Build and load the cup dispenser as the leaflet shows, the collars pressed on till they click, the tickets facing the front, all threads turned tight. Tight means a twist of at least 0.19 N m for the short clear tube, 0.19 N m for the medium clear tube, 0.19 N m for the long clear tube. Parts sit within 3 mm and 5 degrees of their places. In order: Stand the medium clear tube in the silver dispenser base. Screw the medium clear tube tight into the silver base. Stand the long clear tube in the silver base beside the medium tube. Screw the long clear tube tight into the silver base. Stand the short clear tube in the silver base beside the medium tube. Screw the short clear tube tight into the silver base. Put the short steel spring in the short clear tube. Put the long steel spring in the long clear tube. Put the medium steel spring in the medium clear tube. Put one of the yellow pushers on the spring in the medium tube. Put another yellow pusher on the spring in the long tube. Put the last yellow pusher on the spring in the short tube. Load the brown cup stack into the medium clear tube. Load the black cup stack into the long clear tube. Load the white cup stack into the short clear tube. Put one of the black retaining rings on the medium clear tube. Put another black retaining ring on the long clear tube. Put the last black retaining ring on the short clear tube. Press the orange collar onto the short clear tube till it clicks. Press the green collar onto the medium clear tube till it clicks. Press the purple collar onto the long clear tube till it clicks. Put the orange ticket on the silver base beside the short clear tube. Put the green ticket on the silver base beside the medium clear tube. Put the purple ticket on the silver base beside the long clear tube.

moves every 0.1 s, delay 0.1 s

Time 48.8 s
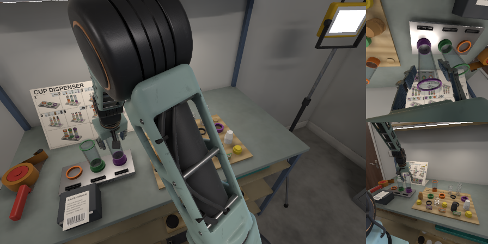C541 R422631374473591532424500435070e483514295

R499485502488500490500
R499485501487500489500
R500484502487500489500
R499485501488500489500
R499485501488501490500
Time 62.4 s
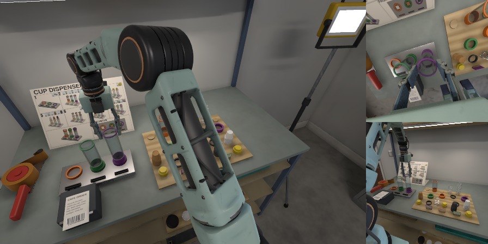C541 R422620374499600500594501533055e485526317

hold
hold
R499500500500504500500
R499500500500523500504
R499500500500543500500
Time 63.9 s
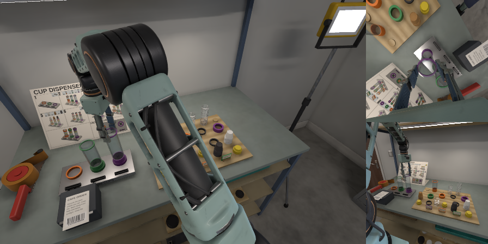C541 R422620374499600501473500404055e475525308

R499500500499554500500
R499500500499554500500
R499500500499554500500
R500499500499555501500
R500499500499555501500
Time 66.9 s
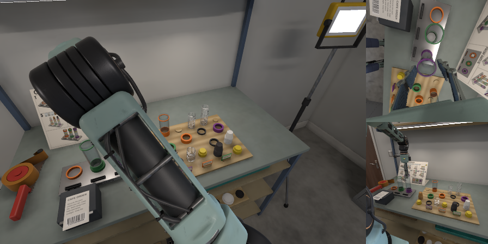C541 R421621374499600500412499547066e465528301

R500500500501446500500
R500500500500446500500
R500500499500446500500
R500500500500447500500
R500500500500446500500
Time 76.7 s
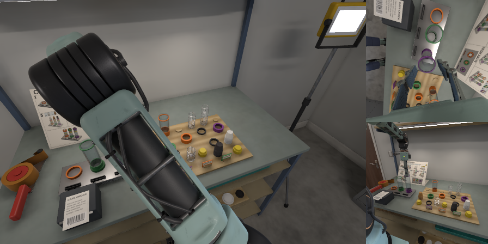C541 R423612375499600501422499562063e466526299

R524485520505491499500
R532501525507486498500
R532511525508485498500
R528514523509485498500
R526514520509484498500
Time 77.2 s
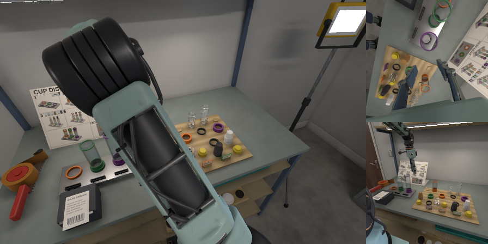C541 R438612387500599514409494541063e472522299

R526513519509484498500
R526513520509484498500
R524513519508484498500
R524513520508484497500
R525513520509484498500
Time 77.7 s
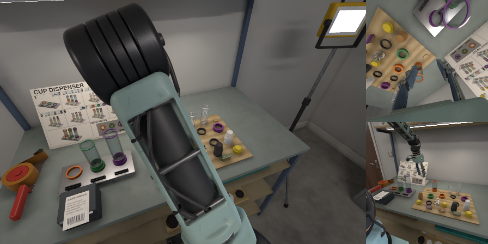C541 R451620398497596529401494511063e479519301

R526514520509484498500
R526514520509485498500
R526516521508485498500
R527518521507486499500
R523519518506489499500
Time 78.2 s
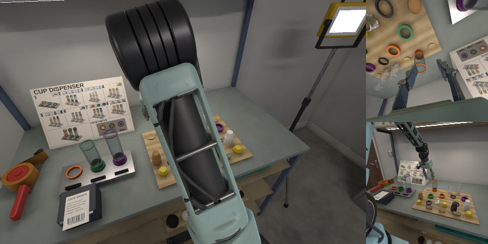C541 R466628410490590542402498481063e489518308

R518519514505491499500
R510517508
R506514505501499500500
R502509502
hold
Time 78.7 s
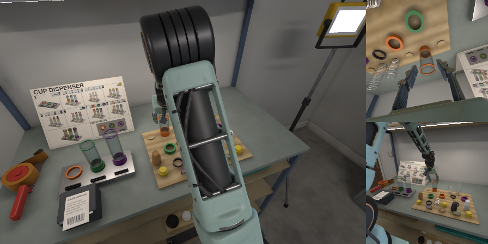C541 R471637414488588545404500473063e493520315

hold
hold
R500509504
R500518509
R499524511
R498524510
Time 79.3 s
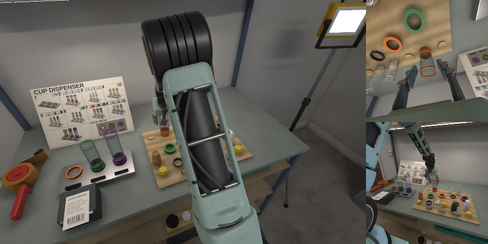C541 R471642417488589545404500474063e493525320

R498521509
R499518507
R499515505
R499511504
R499505503
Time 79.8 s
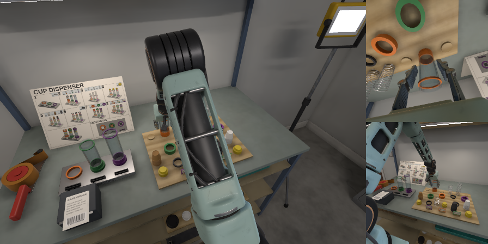C541 R470652421488589545404500474063e492531326

hold
hold
R501500499500500500476
hold
R500500500
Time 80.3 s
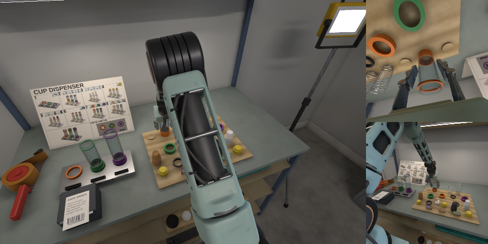C541 R470653421488588545404500474054e492531326

hold
hold
hold
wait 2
R500490500
R500480499
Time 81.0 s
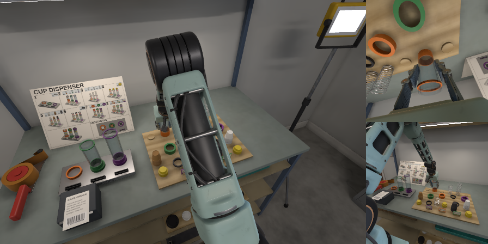C541 R470653421488589545404500474050e492530326

R498471495
R495466490500499500500
R490464479
R486467468500499500500
R483474459500498500500
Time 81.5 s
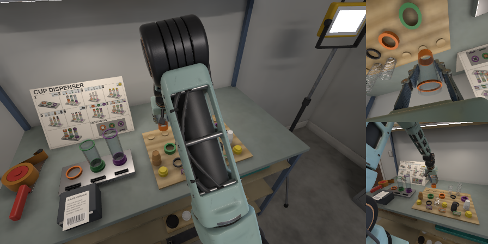C541 R467636414487588545404500472050e491519312

R480481454
R479488453499499500500
R478491452499498499500
R478494451
R477496450500498500500
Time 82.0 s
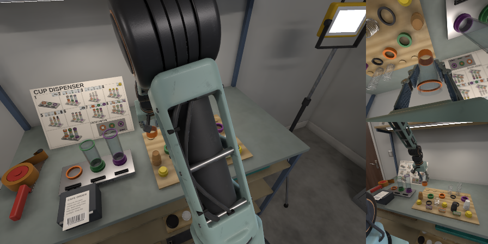C541 R456627389485588545405500469050e490510291

R475498451500498500500e496492466
R473497453499498500500e495494468
R470497456499498499500
R467497458499498499500
R463497461500498500500
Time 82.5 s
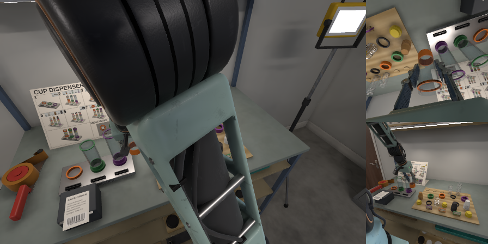C541 R442625363484588544406500466050e488507274

R460496464500497500500
R457496469500497500500
R454496475
R450496481500498501500
R448497486500497501500
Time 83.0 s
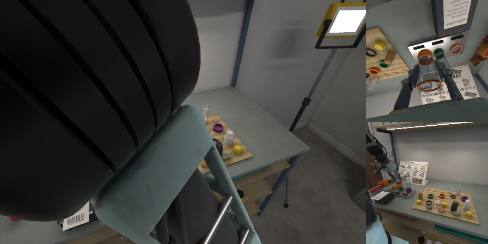C541 R418623346483588544407500462050e479510265

R447501492
R447506499500498500500
R450514506500498500500
R455520513500497501500
R465525518
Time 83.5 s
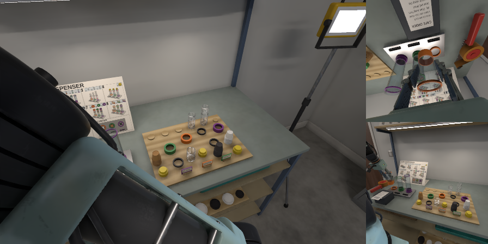C541 R391627344482589542409501459050e460522268

R474527521
R482524520
R488521519501498501500
R493517516
R495513512
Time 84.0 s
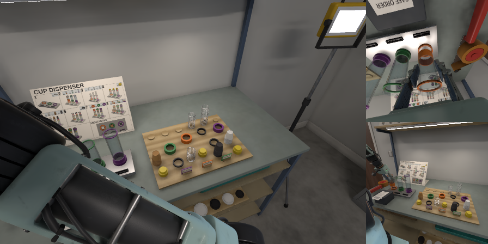C541 R379641354480588542410501457050e449533276

R498506506500500501500
R500501502
hold
hold
R500507497
